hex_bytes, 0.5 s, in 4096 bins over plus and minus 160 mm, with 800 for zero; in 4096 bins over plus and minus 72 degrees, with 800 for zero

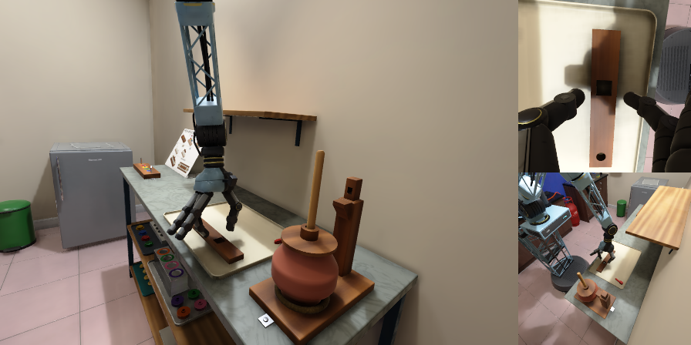R -100 319 624, 13 97 -22, -78 -4 -62, 57, tips 0 -42 176, 30 121 161, 0 39 178, -30 123 159. Camera 377, 2 23 97, 100 -7 0

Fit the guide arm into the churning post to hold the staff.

7F280D8807FC7FB80C9F180080080080081F7DC800800800800800800
